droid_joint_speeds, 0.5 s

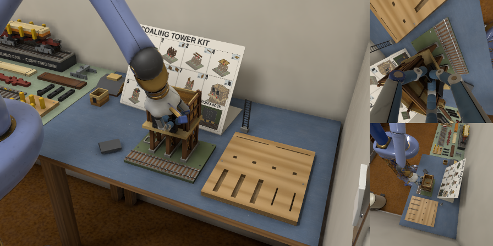R joints 38 36 -31 117 73 42 116, 354 -366 146, 44 -1 -90, -46 86 -24, 11, tips 0 -19 146, 3 2 144, -16 10 146. Torso joints 572. Base. Camera -429 -750 733, 76 33 -56, 41 -91 1

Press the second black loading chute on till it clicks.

[0.00, 0.00, 0.00, 0.00, 0.00, 0.00, 0.00, 0.87, 0.000, -0.022, 0.007, 0.010, 0.006, 0.003, -0.022, 0.018, 0.009, 0.000, 0.000, 0.000, 0.000]
